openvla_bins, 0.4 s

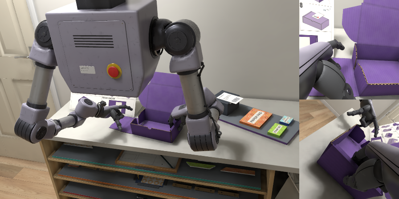R 138 138 1400, 2 80 59, -95 -18 27, 7, tips 15 46 123, 22 69 125, 5 66 124, -12 43 56, -28 40 51. L -116 110 1453, 73 67 14, -28 47 -84, 96, tips 16 26 116, 29 -133 105, 5 -40 64, -11 -38 59, -27 -43 102. Base. Camera 829, -9 -88 -47

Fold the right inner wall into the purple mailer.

129 135 133 115 119 142 0 129 130 127 128 127 128 128 128 128 128 128 128 128 128 128 128 128 128 128 128 128 255 128 128 128 128 128 128 128 128 128 128 128 128 128 128 128 128 128 128
